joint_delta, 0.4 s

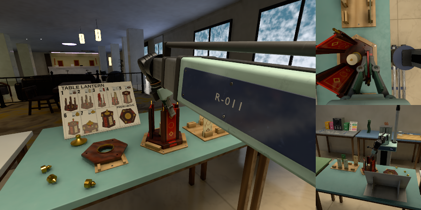R joints 1 98 60 60 -25 -97 86, 625 -105 165, 0 -42 -91, -100 0 0, 3. Torso joints 663. Camera 102 209 365, 87 -42 -26, -43 -90 -2

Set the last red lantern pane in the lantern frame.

R500497500500501503501497
